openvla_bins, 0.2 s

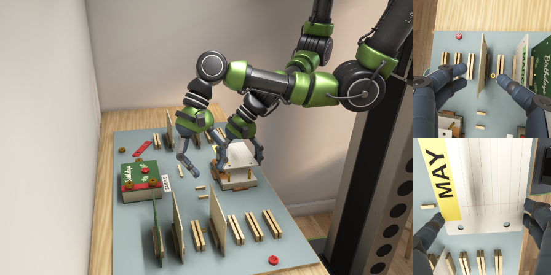R 97 73 1063, -1 88 48, 97 -10 21, 104, tips 0 -61 146, 12 61 146, -12 60 147. L 2 72 830, 26 96 5, -96 27 -11, 41, tips 0 29 145, 12 -29 147, -12 -28 146. Base. Camera 1484, 1 -88 -48

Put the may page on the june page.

128 134 131 130 127 130 181 128 128 128 128 128 128 128 128 128 128 128 128 128 128 128 152 128 141 128 128 115 128 128 115 128 128 128 128
